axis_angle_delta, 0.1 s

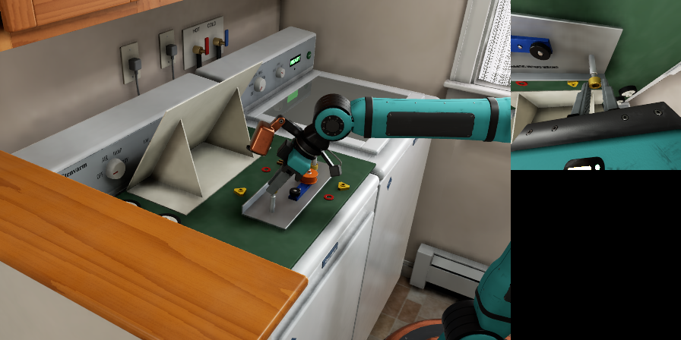R 562 227 94, 49 23 -84, -41 91 0, 21. Camera 56 1133 743, 45 -73 -51, -84 -54 3

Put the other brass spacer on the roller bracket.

position: 0.0 0.0 -0.8; gripper: 0.0
